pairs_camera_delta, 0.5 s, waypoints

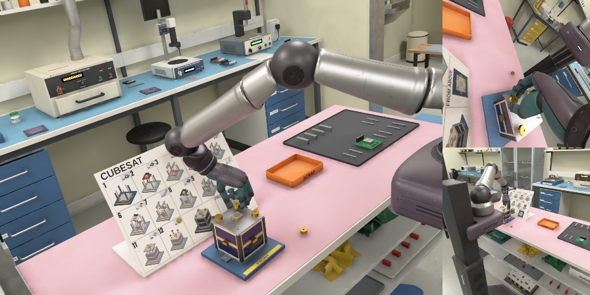R 40 149 1118, 15 90 41, 99 -14 -4, 15, tips 15 31 125, 24 60 126, 6 61 126, -10 40 66, -21 39 59. Base. Camera 1585, -14 -90 -41

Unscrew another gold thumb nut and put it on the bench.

position x=-1 y=+1 z=-1 rotation rx=-4.2 ry=-27.4 rz=-11.9 grip=-14 thumb thumb_x=+2 thumb_y=+24 thumb_z=-9 index index_x=-2 index_y=-12 index_z=-5 middle middle_x=-1 middle_y=-11 middle_z=-5 ring ring_x=+0 ring_y=+0 ring_z=-5 little little_x=+1 little_y=+1 little_z=-4 | base forward=+0 left=+0 turn_left=+0.0
